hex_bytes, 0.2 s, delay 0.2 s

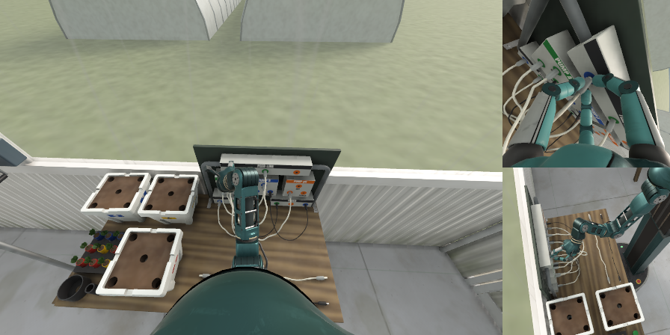R -81 581 493, -1 60 80, 86 -40 32, 16, tips 0 -12 154, 18 10 153, -15 8 153. Base. Camera 1694, 0 74 67, 100 0 0

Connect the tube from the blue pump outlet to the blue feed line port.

7CE7E57F774C8E7816E098007CD81381580C7FF7AE82981D800800800
